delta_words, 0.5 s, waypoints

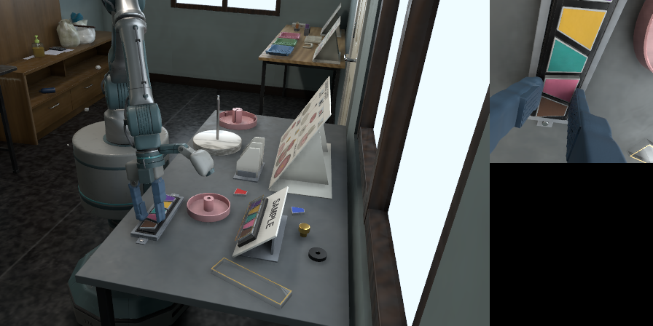R -190 615 899, 14 96 -24, 97 -19 -17, 34. Base. Camera 648, 2 45 89, 100 -5 0

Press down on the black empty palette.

R right 1 down 1 tipleft 1 open 12 B500500500
